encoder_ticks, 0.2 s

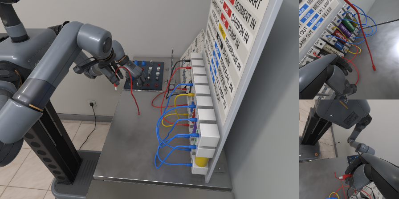R joints 63 72 -27 122 123 -86 -61, 458 -115 378, 35 7 -93, -55 82 -14, 3, tips 15 38 123, 25 60 125, 6 56 125, -13 49 120. L joints 12 19 -26 134 9 -100 13, 484 131 177, 6 14 -99, -92 39 0, 36, tips 17 -18 124, 26 -71 125, 6 -71 125, -15 -71 121. Torso joints 767. Base. Camera 661 -669 791, -10 74 -67, 99 10 -3
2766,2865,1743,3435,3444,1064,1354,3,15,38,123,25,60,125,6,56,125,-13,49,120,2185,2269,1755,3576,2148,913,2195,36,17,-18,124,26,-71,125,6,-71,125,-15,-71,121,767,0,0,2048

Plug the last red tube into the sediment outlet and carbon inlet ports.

2765,2866,1744,3434,3446,1063,1352,0,19,56,116,24,45,119,6,51,122,-13,49,120,2168,2319,1792,3587,2279,967,2036,29,18,-24,123,26,-65,124,6,-68,124,-15,-70,121,767,0,0,2048
